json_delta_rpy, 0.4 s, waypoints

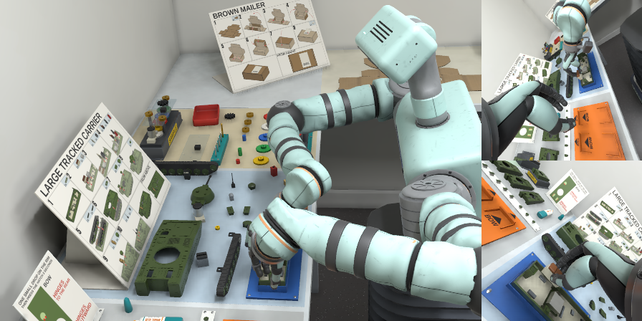R 432 141 76, 1 -1 -100, 100 7 1, 10, tips 14 29 104, 17 52 105, 4 51 105. L 394 349 204, 0 0 -100, -53 85 0, 26, tips 13 -20 104, 18 -59 105, 4 -58 105. Base. Camera 268 1125 919, 17 -84 -52, -99 -14 -9

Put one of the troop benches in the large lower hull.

{"right": {"position": {"x": 0.0, "y": -0.4, "z": -7.4}, "rotation": {"roll": 0.1, "pitch": -0.1, "yaw": 0.0}, "grip": 0.00, "thumb": {"thumb_x": 0.7, "thumb_y": 9.1, "thumb_z": -3.0}, "index": {"index_x": 0.4, "index_y": -5.7, "index_z": -1.6}, "middle": {"middle_x": 0.2, "middle_y": -3.1, "middle_z": -1.2}}, "left": {"position": {"x": -0.2, "y": -0.1, "z": 0.2}, "rotation": {"roll": 0.1, "pitch": -0.2, "yaw": 0.2}, "grip": 0.33, "thumb": {"thumb_x": -0.2, "thumb_y": 0.0, "thumb_z": 0.5}, "index": {"index_x": 0.1, "index_y": -0.4, "index_z": 0.2}, "middle": {"middle_x": 0.0, "middle_y": -0.2, "middle_z": 0.1}}, "base": {"forward": 0.0, "left": -0.2, "turn_left": 0.0}}
